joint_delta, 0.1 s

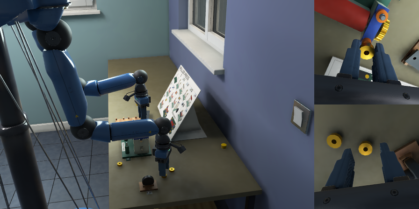R joints 15 1 88 0 -89 -151, 432 -312 43, 1 0 -100, -70 -71 0, 43. L joints -23 15 87 0 -103 20, 493 36 141, 0 0 -100, 7 100 0, 23. Torso joints 786. Base. Camera -76 -1279 868, 41 81 -42, 89 -46 -3

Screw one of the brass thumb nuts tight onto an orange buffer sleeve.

L499500495499504501494 B500500500
